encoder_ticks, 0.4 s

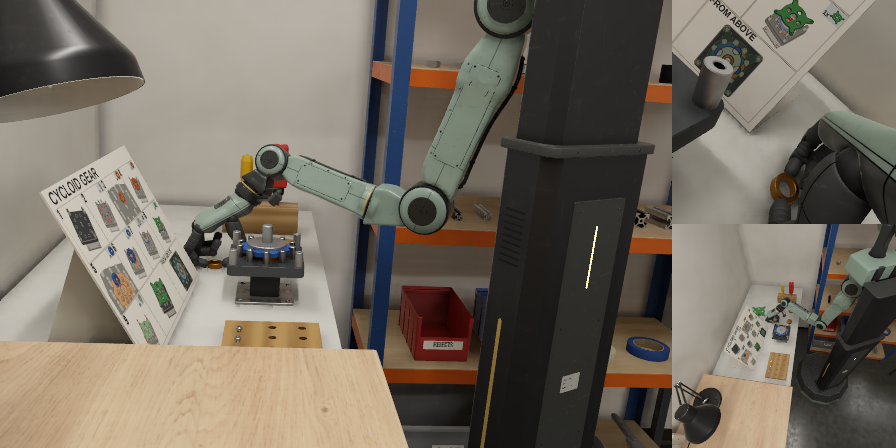R joints -39 10 94 20 -73 -34, 445 410 -2, 0 1 -100, 30 95 0, 15, tips 22 31 129, 23 79 130, 8 52 89, -14 48 79. Torso joints 635. Base. Camera -864 949 487, 81 -52 -26, -52 -85 7
1599,2167,3120,2281,1214,1667,15,22,31,129,23,79,130,8,52,89,-14,48,79,635,0,0,2048

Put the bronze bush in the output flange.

1599,2170,3143,2276,1186,1676,11,22,34,128,23,75,129,8,52,83,-14,48,74,635,0,0,2048
